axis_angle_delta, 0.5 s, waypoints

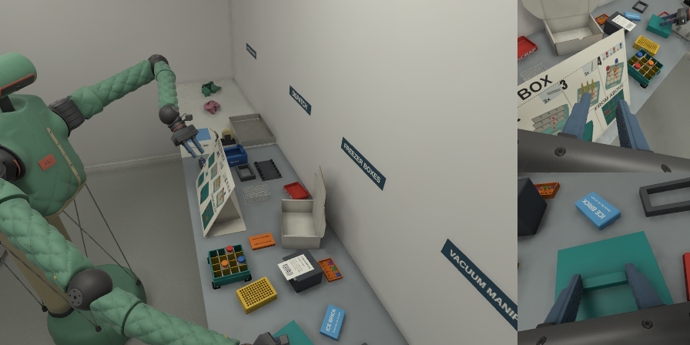R 1123 -533 58, 59 50 -63, 65 -76 0, 55. L 710 137 318, 63 -43 -64, -57 -82 0, 33. Base. Camera 1062 -986 1042, -6 81 -59, 100 7 0

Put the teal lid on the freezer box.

right position: -2.7 3.4 8.5; rotation: -0.05 -0.05 -1.00 5.7; gripper: 4.5
left position: 0.0 0.0 0.0; rotation: 0.15 -0.20 0.97 0.3
base: 0.0 -0.1 0.0
